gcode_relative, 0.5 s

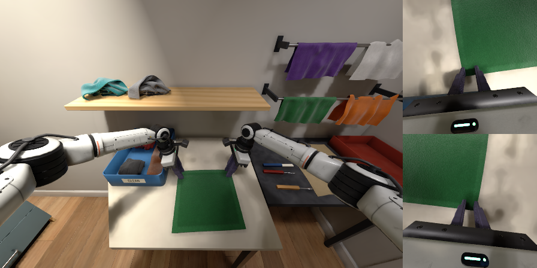R 569 -135 17, -1 23 -97, 100 3 0, 24. L 561 99 17, 1 -22 -97, -100 -3 0, 29. Base. Head 0 38. Camera 155 0 577, 79 0 -61, 0 -100 0

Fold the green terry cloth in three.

T1 G91 G1 X-0.6 Y-0.1 Z-1.0 A-0.1 B-0.4 C0.0 S17.0
T2 G91 G1 X0.5 Y0.6 Z-0.1 A-0.1 B-0.3 C0.5 S21.3
